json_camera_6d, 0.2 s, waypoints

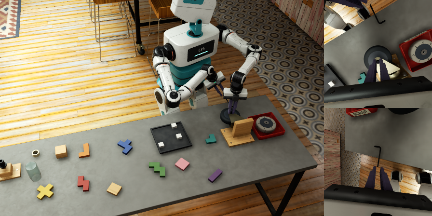R 398 -98 2143, 48 52 71, -83 52 18, 15. L 413 20 1939, 0 71 70, 100 5 -4, 12. Base. Camera 2342, 0 -71 -70
{"right": {"position": [0.398, -0.098, 2.143], "rotation": [0.273, 0.676, -0.684, -0.833, 0.522, 0.183], "gripper": 0.015}, "left": {"position": [0.413, 0.020, 1.939], "rotation": [0.064, -0.700, 0.711, 0.998, 0.049, -0.043], "gripper": 0.012}, "base": [0.000, 0.000, 0.000]}

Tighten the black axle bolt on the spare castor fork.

{"right": {"position": [0.398, -0.098, 2.143], "rotation": [0.273, 0.676, -0.684, -0.833, 0.521, 0.183], "gripper": 0.015}, "left": {"position": [0.413, 0.020, 1.939], "rotation": [0.253, -0.679, 0.690, 0.967, 0.181, -0.177], "gripper": 0.022}, "base": [0.000, 0.000, 0.000]}
